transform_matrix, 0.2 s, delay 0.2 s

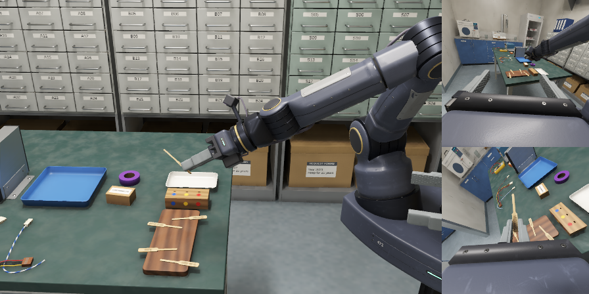R 523 -362 182, 66 -56 -50, -75 -46 -48, 11. L 388 81 270, 48 -87 -7, -88 -48 1, 110. Camera 995 359 653, -55 -71 -44, -79 62 -1
right matrix: -0.035 -0.749 0.662 0.523 -0.691 -0.461 -0.557 -0.362 0.722 -0.477 -0.501 0.182; gripper: 0.011
left matrix: 0.043 -0.877 0.479 0.388 -0.056 -0.481 -0.875 0.081 0.998 0.011 -0.070 0.270; gripper: 0.110

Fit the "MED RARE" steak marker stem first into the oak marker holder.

right matrix: -0.269 -0.747 0.608 0.519 -0.778 -0.204 -0.595 -0.393 0.568 -0.632 -0.527 0.205; gripper: 0.000
left matrix: 0.042 -0.877 0.479 0.387 -0.057 -0.481 -0.875 0.081 0.998 0.010 -0.070 0.270
